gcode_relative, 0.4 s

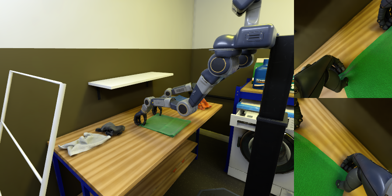R 689 -97 815, -4 0 -100, 98 19 -4, 42, tips 15 18 125, 21 75 125, 4 75 125, -12 75 122, -28 78 109. L 659 139 814, -4 0 -100, -100 3 4, 24, tips 16 -31 122, 21 -68 124, 4 -71 124, -12 -69 122, -27 -72 109. Base. Camera -125 957 1354, 64 -72 -28, -75 -66 -3

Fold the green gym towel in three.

T1 G91 G1 X-0.1 Y-0.4 Z-0.2 A-0.2 B-0.1 C-0.2 S32.3
T1 M100 (thumb) -0.2 5.5 0.0
T1 M100 (index) -0.1 -5.7 0.8
T1 M100 (middle) -0.3 -4.8 0.3
T1 M100 (ring) 0.0 -5.1 0.0
T1 M100 (little) 0.9 -6.1 0.0
T2 G91 G1 X0.0 Y0.0 Z0.0 A0.0 B0.0 C0.0 S16.8
T2 M100 (thumb) 0.4 -5.9 -1.0
T2 M100 (index) -0.1 4.9 -0.2
T2 M100 (middle) 0.0 4.6 -0.1
T2 M100 (ring) 0.0 3.2 0.0
T2 M100 (little) 0.0 3.0 0.0
